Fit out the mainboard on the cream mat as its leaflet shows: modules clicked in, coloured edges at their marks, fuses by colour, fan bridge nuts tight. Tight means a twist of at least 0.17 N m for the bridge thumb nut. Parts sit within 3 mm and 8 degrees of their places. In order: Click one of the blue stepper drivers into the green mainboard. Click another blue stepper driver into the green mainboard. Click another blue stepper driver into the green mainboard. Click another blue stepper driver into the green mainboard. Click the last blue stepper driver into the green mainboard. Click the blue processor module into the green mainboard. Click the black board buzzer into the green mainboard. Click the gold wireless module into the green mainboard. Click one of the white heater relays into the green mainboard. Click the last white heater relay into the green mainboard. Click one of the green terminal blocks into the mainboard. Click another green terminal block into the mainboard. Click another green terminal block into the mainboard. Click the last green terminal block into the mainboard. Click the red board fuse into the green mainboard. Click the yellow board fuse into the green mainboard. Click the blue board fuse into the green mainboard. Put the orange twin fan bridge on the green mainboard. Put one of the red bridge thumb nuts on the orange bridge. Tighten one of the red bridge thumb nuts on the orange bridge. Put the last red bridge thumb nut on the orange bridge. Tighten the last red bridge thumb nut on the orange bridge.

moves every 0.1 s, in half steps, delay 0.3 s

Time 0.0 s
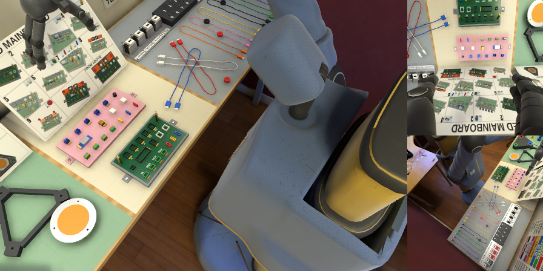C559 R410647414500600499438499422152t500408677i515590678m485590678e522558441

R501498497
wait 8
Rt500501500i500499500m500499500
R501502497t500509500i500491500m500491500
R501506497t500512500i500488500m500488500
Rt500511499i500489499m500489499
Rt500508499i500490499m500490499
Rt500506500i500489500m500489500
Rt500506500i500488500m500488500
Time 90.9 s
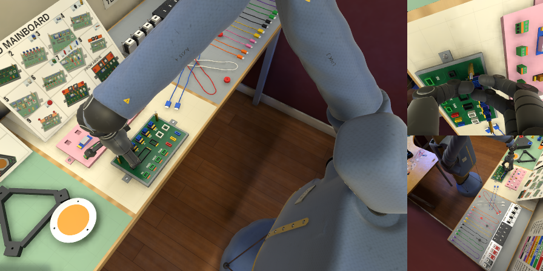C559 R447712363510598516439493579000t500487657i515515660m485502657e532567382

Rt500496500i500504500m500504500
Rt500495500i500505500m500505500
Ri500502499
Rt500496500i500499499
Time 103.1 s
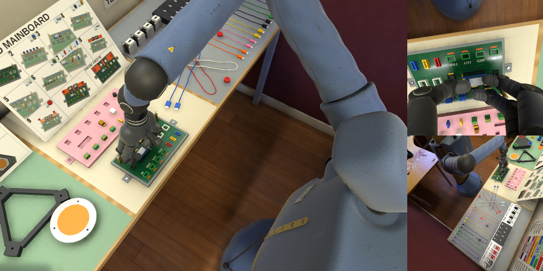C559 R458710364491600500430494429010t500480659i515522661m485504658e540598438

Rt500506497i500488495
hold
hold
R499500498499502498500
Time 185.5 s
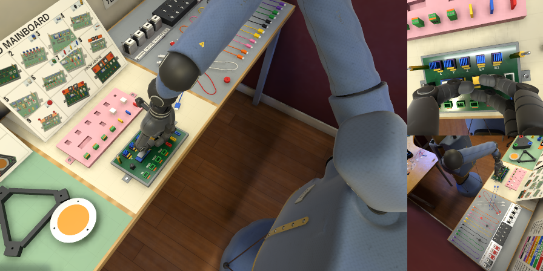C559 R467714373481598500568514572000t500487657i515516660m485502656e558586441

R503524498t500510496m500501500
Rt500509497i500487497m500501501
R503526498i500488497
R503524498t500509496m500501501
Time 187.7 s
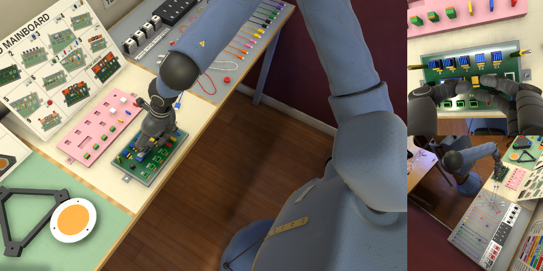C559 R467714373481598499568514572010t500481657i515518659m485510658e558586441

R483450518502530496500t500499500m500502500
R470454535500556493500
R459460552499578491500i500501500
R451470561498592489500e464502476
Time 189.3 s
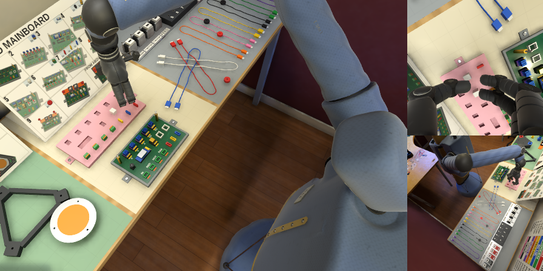C559 R439704413503600495538494408015t500480658i515518660m485518659e544597440

hold
hold
hold
R500504500
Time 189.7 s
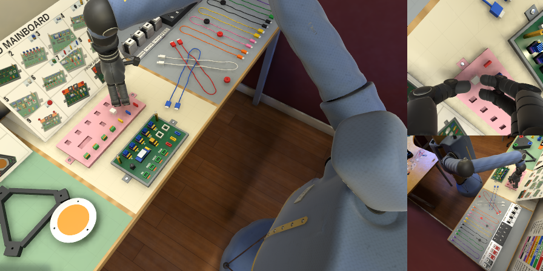C559 R436710416501600494521494402015t500480658i515518660m485518659e543603444

R501512502497500499500
R501518502
R500518500
R501514497
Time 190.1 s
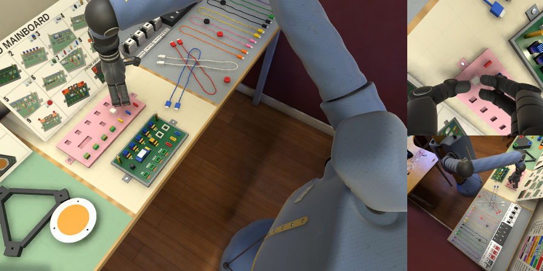C559 R437711416501600494521494403015t500480658i515518660m485518659e543603444

R501508497
R501504497
Re496498498
hold
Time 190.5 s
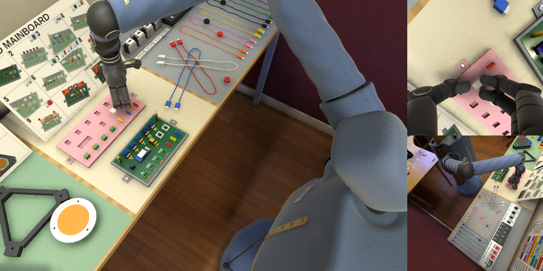C559 R437715417501600492521492403015t500480658i515518660m485518659e542606446

hold
hold
Rt500505500i500496500m500496500
hold
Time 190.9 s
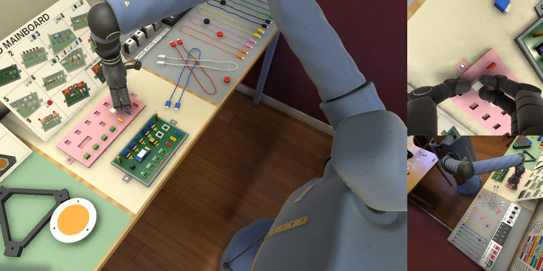C559 R437715417501600492521492403015t500480658i515518660m485518659e542605445

Rt500505500i500496500m500496500
Rt500499500i500501500m500496501
Rt500500499i500499499m500499500
Rt500504497i500496498m500498498
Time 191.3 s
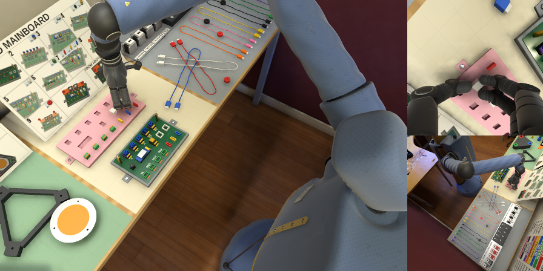C559 R437716417501600492521492403010t500483659i515517660m485516660e542605445

Rt500506497i500495498m500498498
hold
Rm500497499
hold
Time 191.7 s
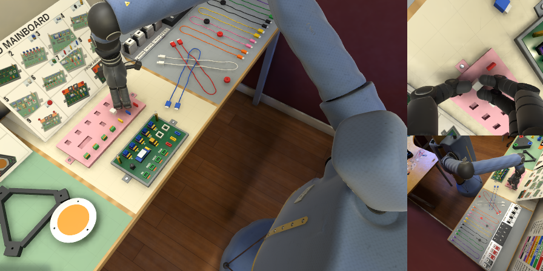C559 R437715417501600492521492403010t500483659i515516660m485514660e542605445

R501492497
R501482497
R504460495
R511438491e514466484
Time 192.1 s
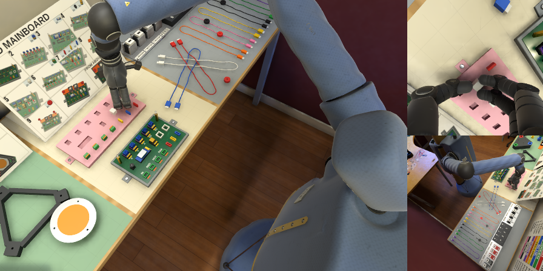C559 R437716417501600492521492403009t500484658i515516660m485514660e542605445

R527424479e529440475
R548422463e544436480
R566434451e553452498
R578454444i500495498m500496498e555472513
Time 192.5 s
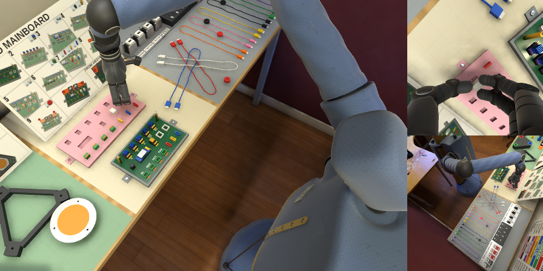C559 R438708416501600492521492403009t500484658i515516660m485514660e545601444

R583476441t500505498e553484521
R587494436t500506497i500494497m500495497
R586514437
R582534439i500493497m500494497
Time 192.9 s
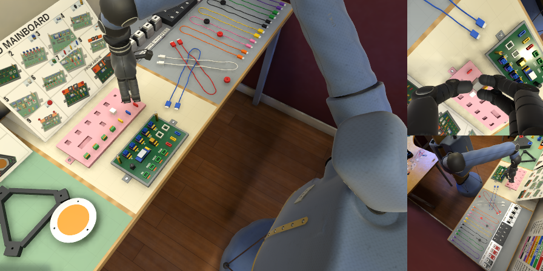C559 R450695407500600493521493403009t500484658i515516660m485514660e556589442

R567552449e518524529
R548564463
R528558478
R513542490i500494497m500495497
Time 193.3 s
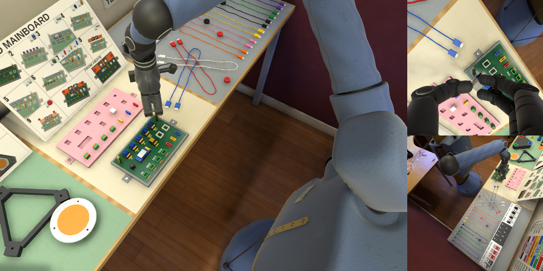C559 R468697394500600493521493403008t500484658i515516660m485514660e566590448

R502522496t500505498i500495498m500496498
R501508497t500504498
hold
hold
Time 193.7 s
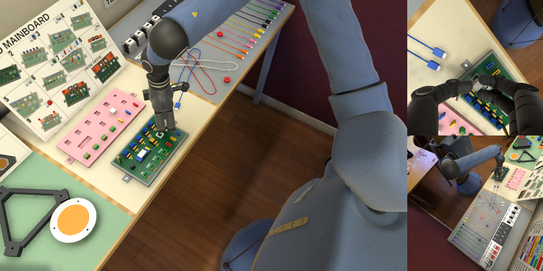C559 R475709389501600493521493403008t500484658i515516660m485514660e565595452

hold
R500500500496508498500
R500504500492516495500
R500506500492512495500
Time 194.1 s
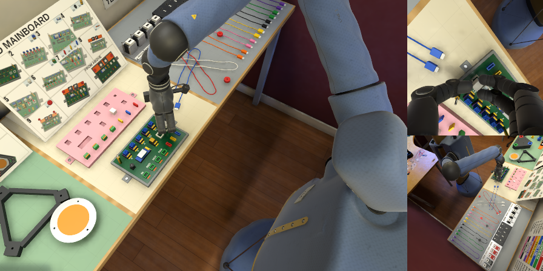C559 R475710389501600492521492403009t500484658i515516660m485514660e565596452

R501504497
R501502497500492500500
R499504498500486500500t500505498i500494497m500495497
R499504498500496500500t500506497m500494497
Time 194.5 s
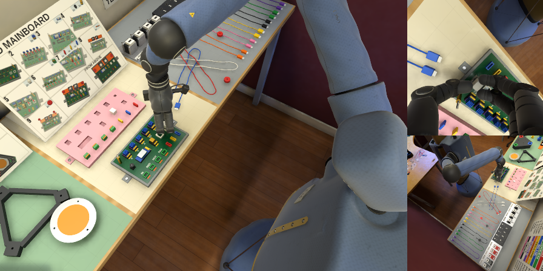C559 R475711389503599488514487402009t500484658i515516660m485514660e565599455

R501504497500512500500e502504503
R501504497501518502500
R501502497500516500500
R501502497500504500500
